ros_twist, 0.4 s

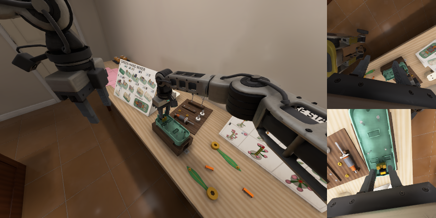R 535 37 137, 0 0 -100, -70 71 0, 34. L 331 200 344, 0 0 -100, 100 0 0, 60. Base. Head 5 42. Camera 123 7 548, 74 6 -67, 8 -100 0

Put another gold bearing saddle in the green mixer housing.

right_twist: {linear: {x: -0.067, y: -0.091, z: 0.118}, angular: {x: 0.00, y: 0.01, z: -0.43}}
right_gripper: {position: 0.048}
left_twist: {linear: {x: 0.000, y: 0.000, z: 0.000}, angular: {x: 0.00, y: 0.00, z: 0.00}}
left_gripper: {position: 0.060}
cmd_vel: {linear: {x: 0.000, y: 0.000}, angular: {z: 0.000}}
head: {pan: 0.00, tilt: 0.00}
